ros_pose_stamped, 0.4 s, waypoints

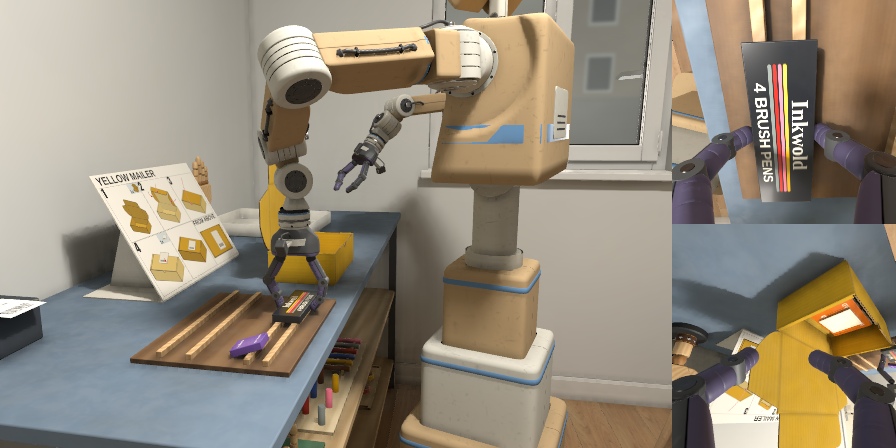R 469 -140 190, 31 59 -75, -89 46 0, 44, tips 0 -30 146, 0 30 147. L 279 391 32, -1 0 -100, 95 31 -1, 49, tips 0 33 146, 0 -33 147. Base. Camera -266 1194 362, 49 -85 -18, -87 -50 -1
right_pose: {position: {x: 0.4695, y: -0.1403, z: 0.1904}, orientation: {x: -0.486, y: 0.798, z: 0.185, w: 0.305}}
right_gripper: {position: 0.0435}
right_thumb: {thumb_x: 0.0000, thumb_y: -0.0305, thumb_z: 0.1458}
right_index: {index_x: 0.0000, index_y: 0.0297, index_z: 0.1466}
left_pose: {position: {x: 0.2795, y: 0.3910, z: 0.0320}, orientation: {x: -0.588, y: -0.809, z: 0.005, w: 0.004}}
left_gripper: {position: 0.0492}
left_thumb: {thumb_x: 0.0000, thumb_y: 0.0327, thumb_z: 0.1461}
left_index: {index_x: 0.0000, index_y: -0.0331, index_z: 0.1466}
base: {forward: 0.0000, left: 0.0000, turn_left: 0.000}

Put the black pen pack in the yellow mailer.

right_pose: {position: {x: 0.4695, y: -0.1402, z: 0.1904}, orientation: {x: -0.486, y: 0.798, z: 0.185, w: 0.305}}
right_gripper: {position: 0.0440}
right_thumb: {thumb_x: 0.0000, thumb_y: -0.0307, thumb_z: 0.1459}
right_index: {index_x: 0.0000, index_y: 0.0302, index_z: 0.1461}
left_pose: {position: {x: 0.2787, y: 0.3905, z: 0.0334}, orientation: {x: -0.588, y: -0.809, z: 0.005, w: 0.004}}
left_gripper: {position: 0.0303}
left_thumb: {thumb_x: 0.0000, thumb_y: 0.0105, thumb_z: 0.1398}
left_index: {index_x: 0.0000, index_y: -0.0010, index_z: 0.1362}
